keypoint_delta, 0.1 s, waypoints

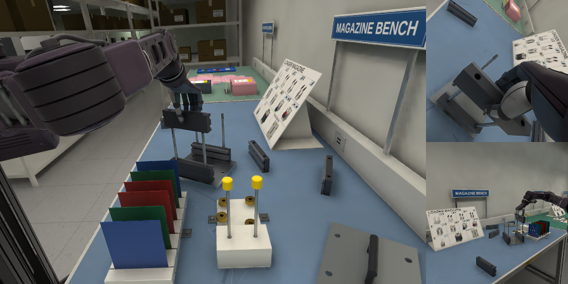R -87 213 617, 1 100 -3, 36 3 93, 18, tips 13 23 105, 18 54 105, 4 54 105, -11 51 103, -23 50 92. Base. Camera 415, -2 43 90, 100 6 0

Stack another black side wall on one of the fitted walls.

R499535500506500513495499486t499509498i500496499m499500500r500498499l500500500 B500500500
